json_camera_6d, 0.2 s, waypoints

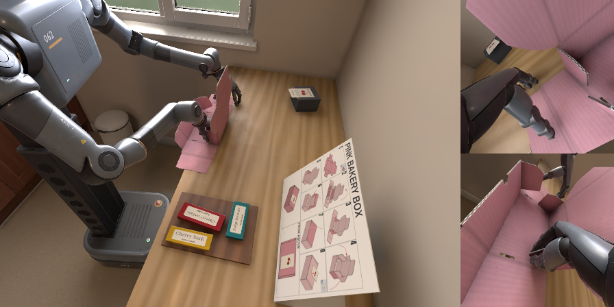R -95 -70 1051, 7 75 65, 48 -60 64, 0, tips 17 36 123, 24 51 123, 6 51 125, -13 51 121. L -21 -276 1239, -13 65 75, -96 -27 6, 96, tips 17 13 122, 29 -106 123, 6 -108 124, -18 -107 121. Base. Camera 1605, 3 -67 -74
{"right": {"position": [-0.095, -0.070, 1.051], "rotation": [-0.872, -0.272, 0.407, 0.484, -0.597, 0.639], "gripper": 0.000, "thumb": [0.017, 0.036, 0.123], "index": [0.024, 0.051, 0.123], "middle": [0.006, 0.051, 0.125], "ring": [-0.013, 0.051, 0.121]}, "left": {"position": [-0.021, -0.276, 1.239], "rotation": [-0.244, 0.711, -0.660, -0.961, -0.270, 0.064], "gripper": 0.096, "thumb": [0.017, 0.013, 0.122], "index": [0.029, -0.106, 0.123], "middle": [0.006, -0.108, 0.124], "ring": [-0.018, -0.107, 0.121]}, "base": [0.000, 0.000, 0.000]}

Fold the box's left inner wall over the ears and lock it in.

{"right": {"position": [-0.096, -0.063, 1.057], "rotation": [-0.872, -0.273, 0.405, 0.485, -0.593, 0.643], "gripper": 0.000, "thumb": [0.018, 0.050, 0.120], "index": [0.024, 0.047, 0.121], "middle": [0.006, 0.047, 0.123], "ring": [-0.013, 0.051, 0.120]}, "left": {"position": [-0.032, -0.276, 1.243], "rotation": [-0.230, 0.711, -0.665, -0.963, -0.266, 0.049], "gripper": 0.096, "thumb": [0.017, 0.013, 0.122], "index": [0.029, -0.106, 0.124], "middle": [0.006, -0.107, 0.124], "ring": [-0.018, -0.108, 0.121]}, "base": [0.000, 0.000, 0.000]}
